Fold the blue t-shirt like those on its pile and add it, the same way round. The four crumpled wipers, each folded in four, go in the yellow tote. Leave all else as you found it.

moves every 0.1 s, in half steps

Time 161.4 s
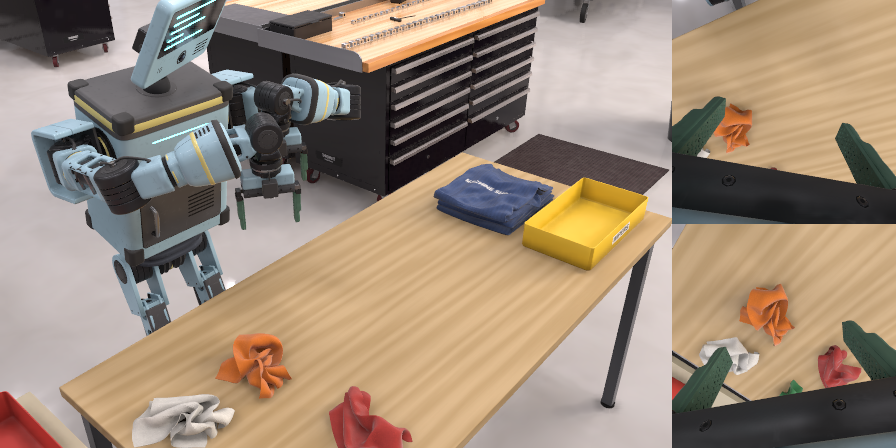C531 R459699582500600500597500526110e386666567 L461699633500600500597500525110e500670693

hold
hold
R481506491500494500500e481494486 L496506489500498500500e497488495
R461512481500486500500e457488470 L493512478e492476491
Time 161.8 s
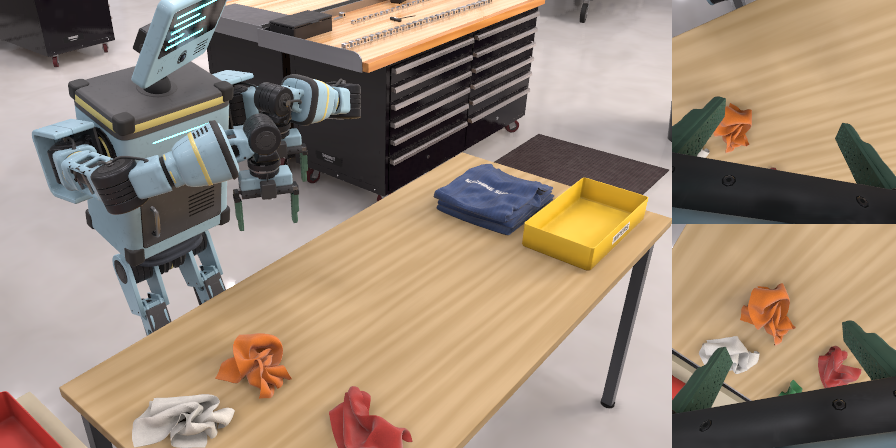C531 R456700581500600500596500529110e385665566 L460700632500600500596500526110e500670693

R437518469500478500500e434482457 L488518463500496500500e487468481
R421522462500472500500e420494451 L484522451500492500500e484476470
R412526457502470501500e413510450 L482526447500492500500e480492459
R414526459502470501500 L484524449500492500500
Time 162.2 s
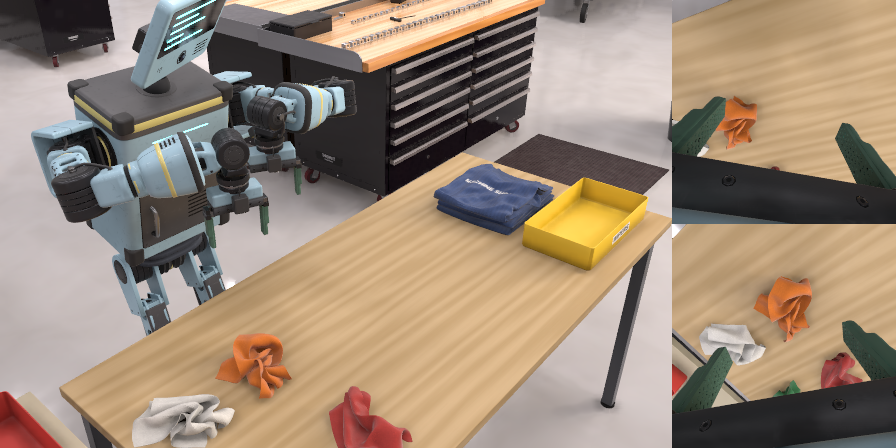C531 R439704573500600500588500548110e368664556 L457704622500600500595500531110e496665686

R415524460500470500500 L485524450500492500500
R414526462500470500500 L484526449500492500500
R412524460502470501500 L484524449498494499500
R415524460502470501500 L484524451498494499500
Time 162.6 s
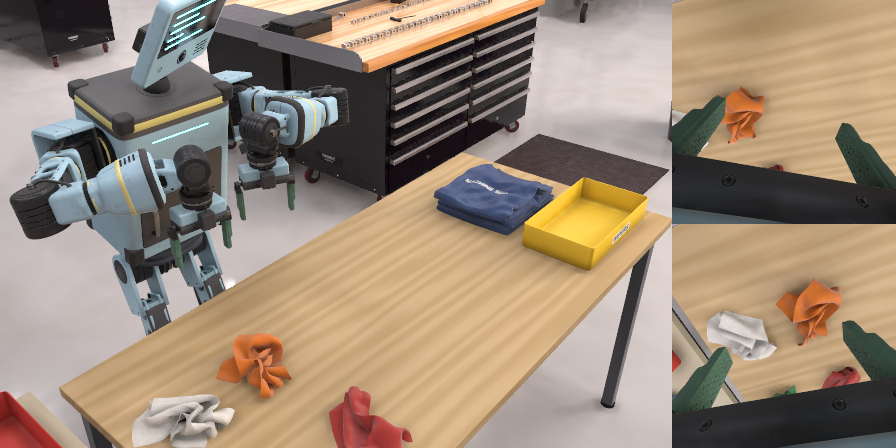C531 R420710565500600500575500566110e349669549 L454710611500600500593500536110e491667677

R431520466500476500500 L488520460498494499500
R452514476500482500500 L491514471500496500500
R477506490 L498506485
R494502498
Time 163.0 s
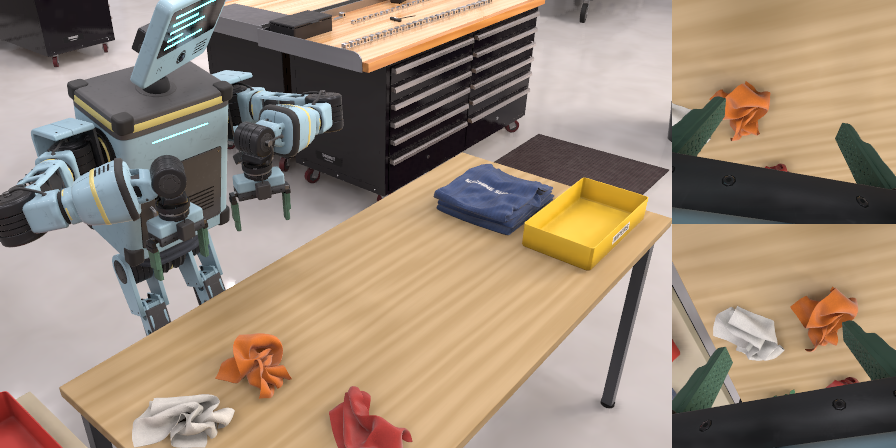C531 R412713561501600500567500574110e337673547 L452712605500600501592500538110e488669671

hold
L500500500
R500504500500500500460
R507520498500504500460
